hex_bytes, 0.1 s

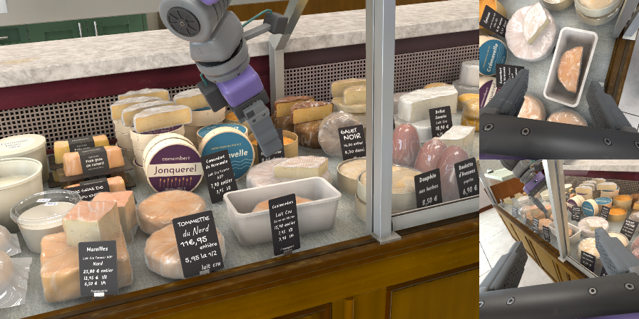R 400 147 662, -92 22 32, 32 -1 95, 94. L 13 254 755, 30 86 42, 38 30 -88, 80. Camera 439, -2 37 93, 100 5 0

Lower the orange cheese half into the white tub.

done
